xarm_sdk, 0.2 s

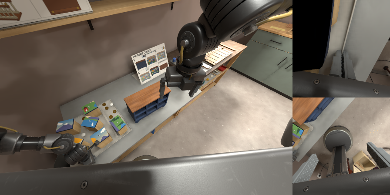R 359 -144 478, 0 0 -100, 0 -100 0, 110. L 223 337 16, 1 0 -100, -84 -55 -1, 3. Base. Camera 124 -5 795, 59 -5 -81, -8 -100 0
right.set_servo_cartesian([359.5, -144.0, 478.2, -179.9, 0.0, 0.0])
right.set_gripper_position(850)
left.set_servo_cartesian([222.7, 337.4, 16.3, -179.6, 0.0, -56.7])
left.set_gripper_position(21)
base.move(0.0, 0.0, 0.0)

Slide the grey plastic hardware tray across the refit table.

right.set_servo_cartesian([359.0, -144.5, 478.3, -179.9, -0.1, 0.0])
left.set_servo_cartesian([207.2, 327.5, 16.1, -179.9, 0.0, -57.5])
left.set_gripper_position(0)
